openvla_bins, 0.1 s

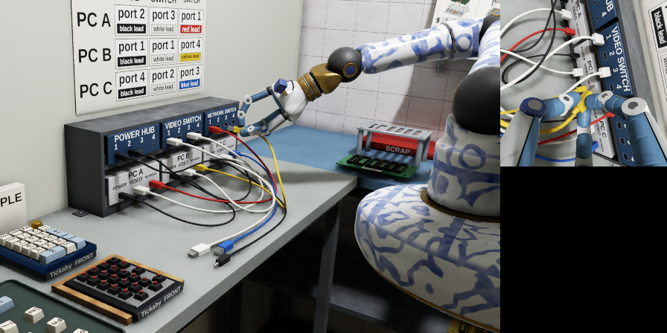R -13 -84 1089, -84 52 14, -27 -64 72, 9, tips 0 -13 146, 8 5 141, -12 8 146. Base. Camera 383, 6 -95 -29

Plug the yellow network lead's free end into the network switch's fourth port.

132 124 147 127 140 130 0 128 129 127 126 126 126 130 127 126 128 128 128
